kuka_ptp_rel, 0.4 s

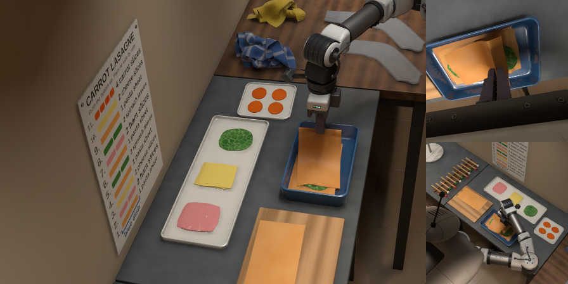R joints 67 92 -90 130 -88 89 -117, 609 -15 905, -1 -1 -100, 0 -100 1, 3. Torso joints 640. Base. Camera 404 1284 1980, 27 -72 -64, -96 -28 -9

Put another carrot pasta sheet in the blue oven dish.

PTP_REL {A1 4.11, A2 -2.68, A3 -6.47, A4 -0.87, A5 -6.19, A6 -3.36, A7 -4.69}
GRIP(5.8)
